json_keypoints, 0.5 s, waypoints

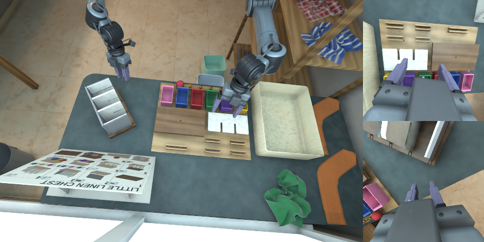R 293 -194 84, 22 15 -97, 7 -99 -13, 32. L 245 311 170, 31 2 -95, 30 -95 8, 80. Base. Camera 622 276 796, -36 -14 -92, -51 86 7
{"right": {"points": [267.4, -211.2, 200.3, 291.4, -167.7, 87.9, 295.3, -219.4, 80.9]}, "left": {"points": [207.5, 307.7, 284.2, 259.8, 263.1, 173.9, 229.5, 358.0, 166.4]}, "base": [0.0, 0.0, 0.000]}

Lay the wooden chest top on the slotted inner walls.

{"right": {"points": [282.1, -142.4, 200.9, 302.1, -67.7, 96.3, 322.8, -164.2, 79.3]}, "left": {"points": [217.0, 259.1, 225.2, 285.5, 207.6, 127.5, 253.8, 300.3, 107.5]}, "base": [0.1, 0.3, 0.000]}
